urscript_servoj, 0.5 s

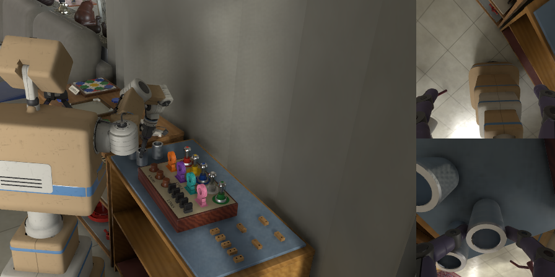R joints 104 -7 137 52 69 27 44, 519 -253 72, -1 22 -98, -100 -2 0, 43, tips 0 -29 145, 0 30 146. L joints 132 -3 -113 80 -73 42 -99, 404 70 255, 0 0 -100, 0 -100 0, 126, tips 0 75 146, 0 -74 147. Torso joints 396. Base. Camera -1255 -582 1079, 89 2 -46, 5 -100 6
servoj([1.8207, -0.1211, 2.3878, 0.9043, 1.2056, 0.4737, 0.7639]) # right
rq_move(168) # right
set_thumb([0.000, -0.029, 0.145]) # right
set_index([0.000, 0.030, 0.146]) # right
servoj([2.3076, -0.0441, -1.9651, 1.4011, -1.2781, 0.7370, -1.7239]) # left
rq_move(0) # left
set_thumb([0.000, 0.075, 0.146]) # left
set_index([0.000, -0.074, 0.147]) # left
set_torso([0.396])
set_base([0.000, 0.000, 0.0000])

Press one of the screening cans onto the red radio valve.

servoj([1.9094, -0.0898, 2.3914, 0.8622, 1.3182, 0.5731, 0.7497]) # right
rq_move(197) # right
set_thumb([0.000, 0.002, 0.133]) # right
set_index([0.000, -0.014, 0.125]) # right
servoj([2.3077, -0.0438, -1.9646, 1.4019, -1.2781, 0.7365, -1.7231]) # left
set_base([0.000, 0.000, -0.0001])
